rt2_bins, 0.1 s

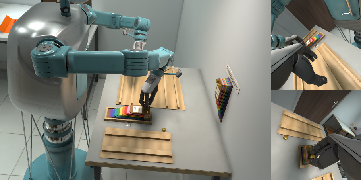R 448 -84 63, 0 0 -100, -62 -79 0, 10, tips 15 32 124, 24 57 126, 7 56 125. L 375 166 98, 0 0 -100, -1 100 0, 65, tips 15 -7 124, 21 -86 125, 4 -86 125. Base. Camera 390 -1080 808, 0 83 -56, 100 5 7

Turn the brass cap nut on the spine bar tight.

0 128 128 128 127 129 88 255 128 129 128 128 127 128 127 127 128 128 128 128 128 128 128 82 128 128 128 128 128 128 128 128 128 128 128 128
